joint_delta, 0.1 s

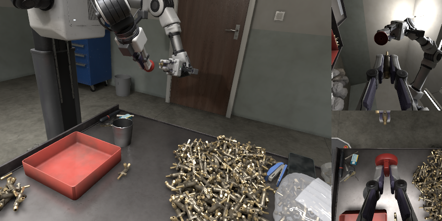R joints 129 17 93 41 -50 45, 591 -220 295, 5 65 -76, 100 1 7, 9. L joints 93 -12 69 -74 101 -68, 591 -69 266, -2 -96 27, -3 28 96, 10. Torso joints 680. Camera 954 -837 459, -37 83 -42, 90 43 7

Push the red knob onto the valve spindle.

R495473506555473502491 L506473496528488507490
